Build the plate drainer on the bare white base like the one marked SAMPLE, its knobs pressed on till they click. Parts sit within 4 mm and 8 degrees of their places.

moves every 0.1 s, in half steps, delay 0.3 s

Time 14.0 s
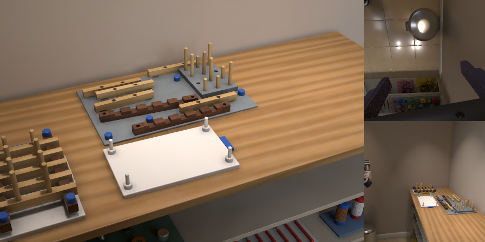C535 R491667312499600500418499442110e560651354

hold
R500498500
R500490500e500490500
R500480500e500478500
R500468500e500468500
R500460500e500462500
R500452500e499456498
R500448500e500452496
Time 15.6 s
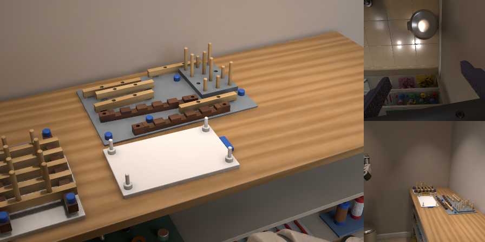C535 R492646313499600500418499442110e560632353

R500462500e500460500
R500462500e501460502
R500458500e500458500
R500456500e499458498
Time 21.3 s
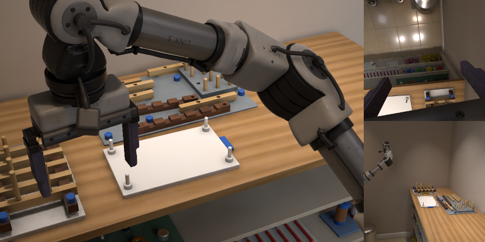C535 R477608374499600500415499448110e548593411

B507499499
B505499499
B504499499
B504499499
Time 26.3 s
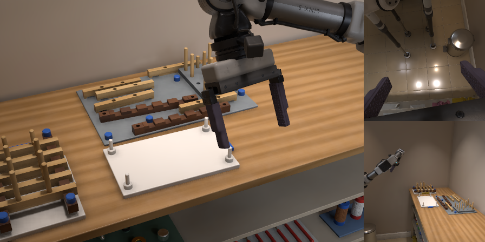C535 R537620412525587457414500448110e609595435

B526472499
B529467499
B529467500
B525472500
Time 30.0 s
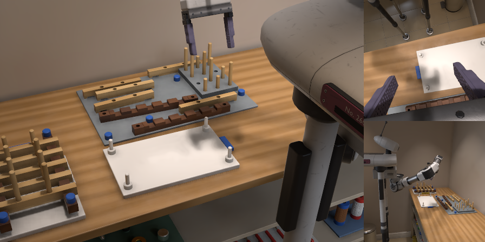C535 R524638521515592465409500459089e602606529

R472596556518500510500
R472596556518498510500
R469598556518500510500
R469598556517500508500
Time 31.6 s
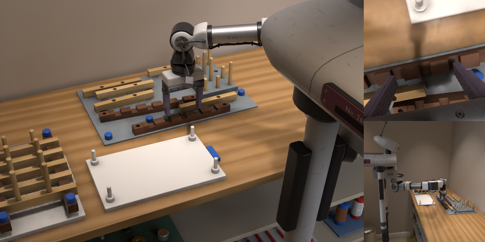C535 R507701556500600501409500458089e595633539

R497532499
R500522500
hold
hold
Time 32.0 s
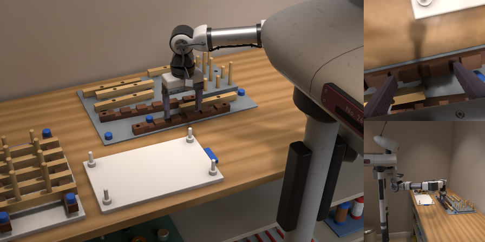C535 R506704556500600501409500458089e595635539

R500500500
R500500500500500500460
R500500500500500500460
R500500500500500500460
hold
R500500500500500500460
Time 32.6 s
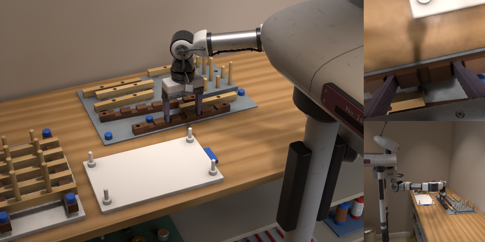C535 R506707556499600501409500458089e595636539

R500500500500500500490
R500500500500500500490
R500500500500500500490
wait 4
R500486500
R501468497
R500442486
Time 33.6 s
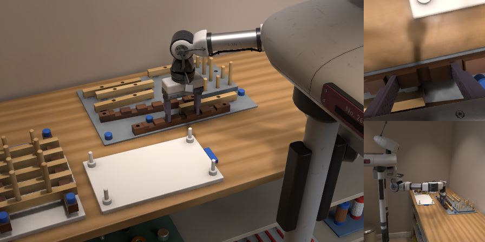C535 R506707556499600501409500458080e595636539

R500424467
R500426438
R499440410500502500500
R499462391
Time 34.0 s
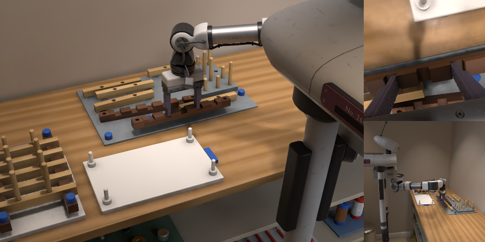C535 R506699554499600501409500458080e595633539

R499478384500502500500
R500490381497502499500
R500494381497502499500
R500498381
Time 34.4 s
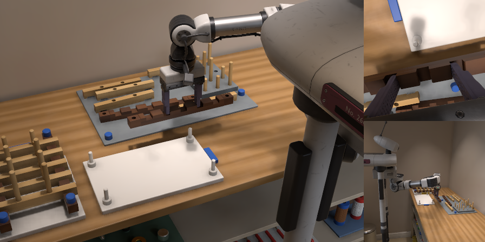C535 R506688535499600502409500459080e597625537

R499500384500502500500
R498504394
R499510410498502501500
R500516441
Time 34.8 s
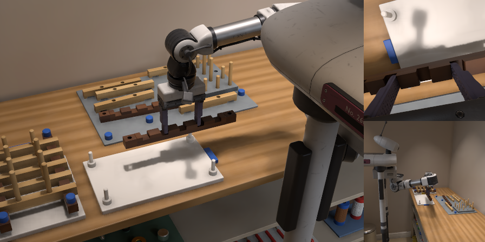C535 R506687510499600501408500460080e593621537

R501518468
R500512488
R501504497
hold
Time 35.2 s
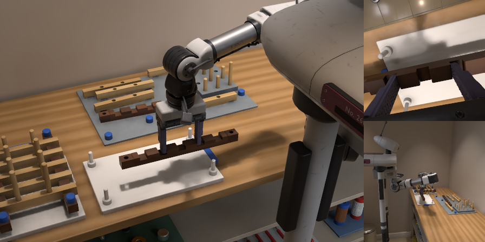C535 R506689495499600501408500461080e585619537

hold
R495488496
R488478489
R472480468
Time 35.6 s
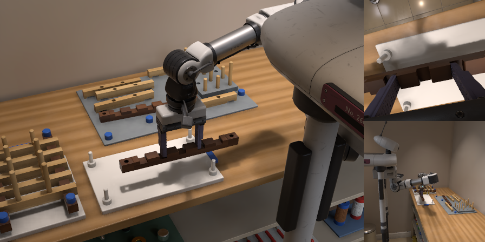C535 R506691494499600501408499461080e585620537

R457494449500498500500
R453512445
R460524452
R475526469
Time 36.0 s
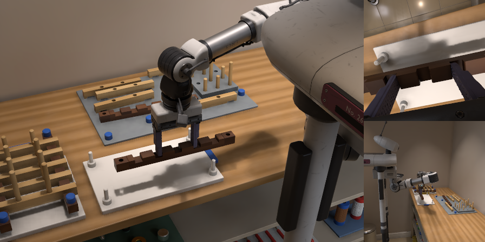C535 R502687489499600501408499461080e581618537

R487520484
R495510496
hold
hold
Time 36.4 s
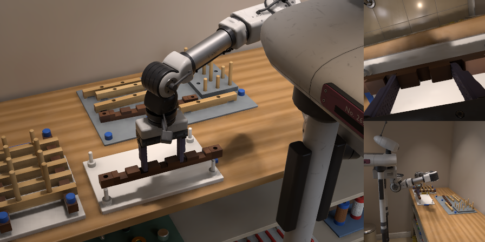C535 R495692481499600501408500461080e566619535

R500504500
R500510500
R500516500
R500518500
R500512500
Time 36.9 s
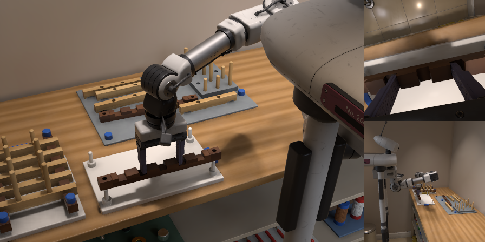C535 R494693481499600501408499461080e565620535

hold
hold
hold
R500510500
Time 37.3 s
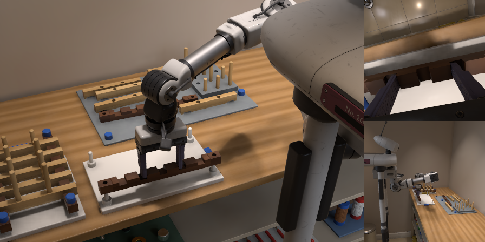C535 R494696481499600501408499461080e565621536

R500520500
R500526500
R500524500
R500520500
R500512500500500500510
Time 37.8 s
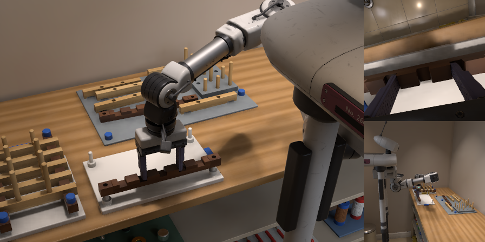C535 R494698481499600501408499461080e564622536

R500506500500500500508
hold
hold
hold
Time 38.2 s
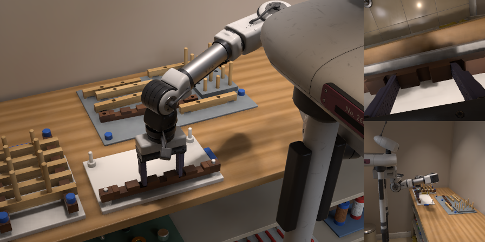C535 R494702481499600501408499461080e563624536

hold
hold
hold
R500490500
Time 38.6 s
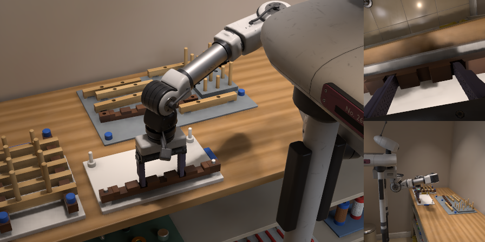C535 R494703481499600501408499461088e563624536

R500478504
R497466525
R492462550
R486474581
R484490603500502500500
R483502613
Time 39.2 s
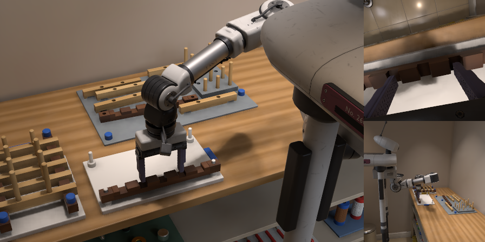C535 R494699483499600501408499460088e565623536

R482504616500502500500
R481506615500502500500
R481506615
R481506615502504499500
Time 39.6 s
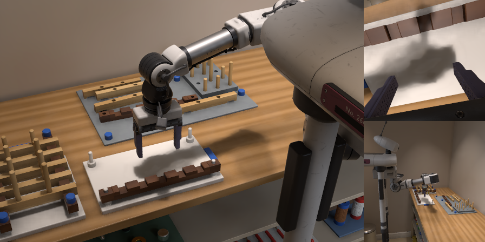C535 R491695502499600500408499461088e573623538

R481506615
R481506615
R481504615503502501500
R481504615
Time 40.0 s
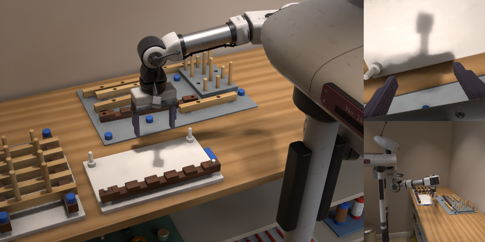C535 R487696526499600500407499463088e576627539

R482506612
R483510599500502500500
R485514584
R490518554
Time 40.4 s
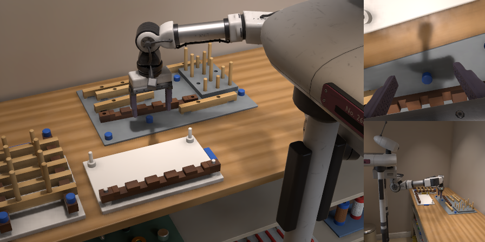C535 R484697550500600501407500464088e573630539

R494520528503500501500
R497512509
R499504503
hold
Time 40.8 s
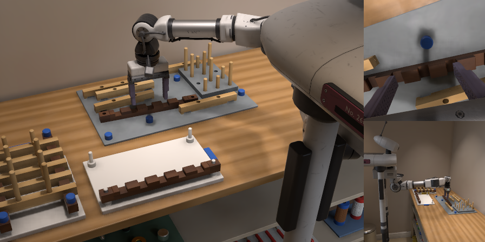C535 R481700567500600500406500465088e567635539

hold
hold
R498514501
R498526501
R500528500
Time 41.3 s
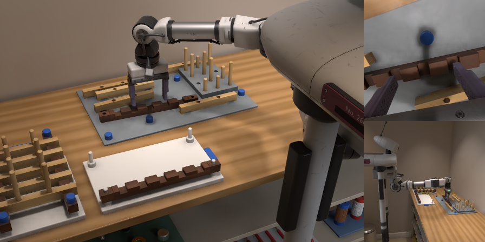C535 R481701568499600501406500465088e566635539

R500518500
R500510500
R500504500
hold
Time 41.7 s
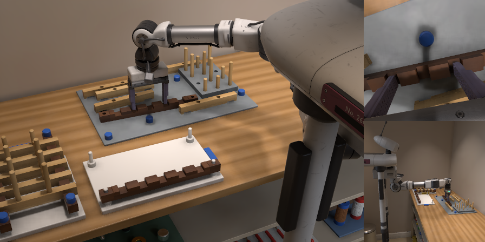C535 R481705569499600501406500465088e566637539

R500500500500500500460
R500500500500500500460
R500500500500500500460
R500500500500500500460
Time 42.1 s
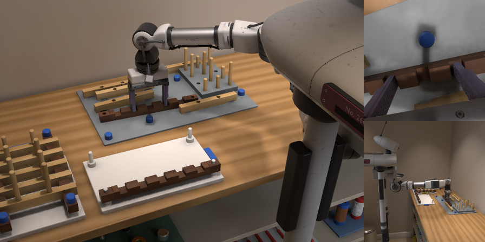C535 R481707569499600501406500465088e566638539

R500500500500500500490
R500500500500500500490
R500500500500500500490
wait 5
R500486500
R501470497
R500452481
R499444462
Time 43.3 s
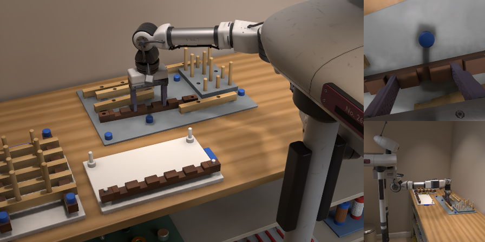C535 R481707569499600501406500465080e566638539

R498448435500498500500
R500462415
R498474401
R497480400498498501500
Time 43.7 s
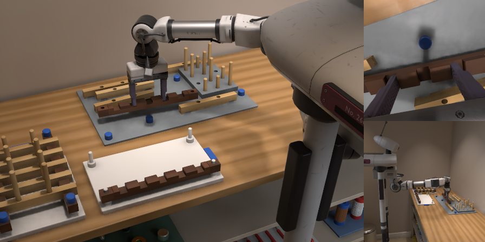C535 R480698565499600501406500465080e567633539

R499484398497496499500
R499484398499496498500
R497484400500496500500
R496488402
